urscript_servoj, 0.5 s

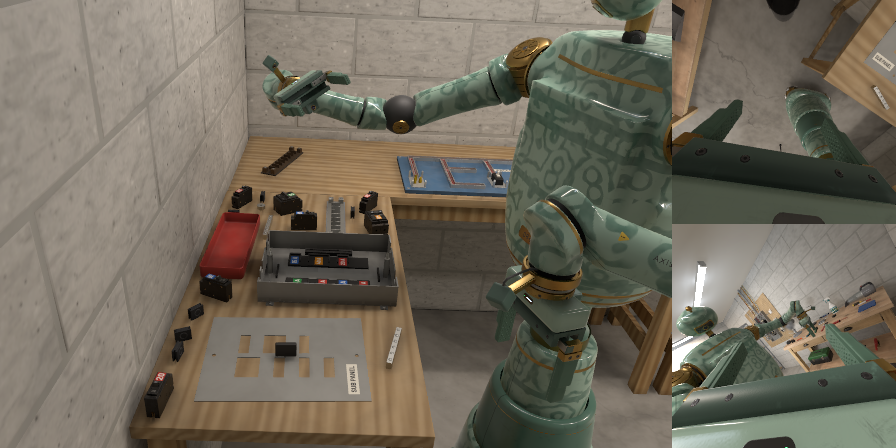R joints 53 32 -8 52 -101 143 80, 492 -284 1350, -19 96 20, 87 26 -43, 110. L joints 51 65 -50 118 120 -123 89, 374 330 1150, 0 0 -100, 0 -100 0, 110. Torso joints 521. Base. Camera 817 807 1661, -28 -84 -47, -95 30 4
servoj([0.9331, 0.5541, -0.1366, 0.9023, -1.7707, 2.4998, 1.4026]) # right
rq_move(0) # right
servoj([0.8916, 1.1412, -0.8776, 2.0620, 2.0906, -2.1475, 1.5504]) # left
rq_move(0) # left
set_torso([0.521])
set_base([0.000, 0.000, 0.0000])

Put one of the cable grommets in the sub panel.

servoj([1.1710, 0.7196, -0.6574, 1.0096, -1.9281, 2.3037, 1.8341]) # right
servoj([0.8942, 1.1410, -0.8780, 2.0626, 2.0938, -2.1497, 1.5527]) # left
set_torso([0.520])
